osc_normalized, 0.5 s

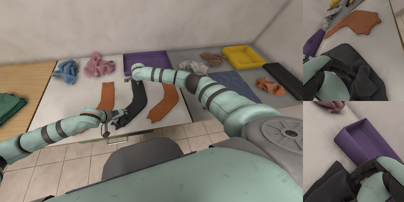R 603 -62 837, 0 0 -100, 100 -8 0, 47, tips 13 8 105, 18 69 105, 4 67 105. L 342 81 838, 0 0 -100, -53 85 0, 49, tips 13 -8 104, 18 -70 105, 4 -69 105. Base. Head -15 55. Camera 105 -18 1397, 48 -15 -86, -26 -97 2

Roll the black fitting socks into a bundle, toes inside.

[0.034, -0.007, 0.003, 0.000, 0.000, 0.000, -0.20, -0.001, 0.024, 0.004, -0.001, -0.014, 0.001, 0.000, 0.000, 0.000, -0.023, 0.029, 0.000, 0.000, 0.000, 0.000, 0.40, 0.008, -0.166, -0.015, 0.000, 0.105, -0.006, -0.004, 0.056, -0.007, 0.000, 0.000, 0.000, 0.000, 0.000]
